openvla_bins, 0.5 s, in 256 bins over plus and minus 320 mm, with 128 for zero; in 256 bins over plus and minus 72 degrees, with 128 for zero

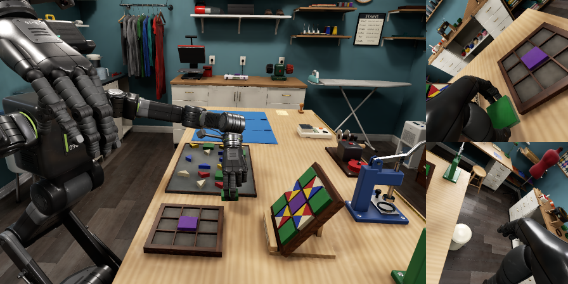R -177 -11 356, -2 93 36, 91 17 -38, 96, tips 15 -12 123, 21 106 124, 4 106 125, -13 107 122, -28 104 102. L 52 157 881, 4 95 31, 2 -31 95, 48, tips 15 -15 124, 24 -78 125, 6 -78 125, -10 -41 57, -22 -41 52. Camera 540, 2 -93 -36

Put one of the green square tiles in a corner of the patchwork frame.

128 128 128 128 128 128 255 128 128 128 128 128 128 128 128 128 128 128 128 128 128 128 108 146 84 122 132 125 90 128 128 128 128 128 128 128 128 128 128 128 128 128 127 128
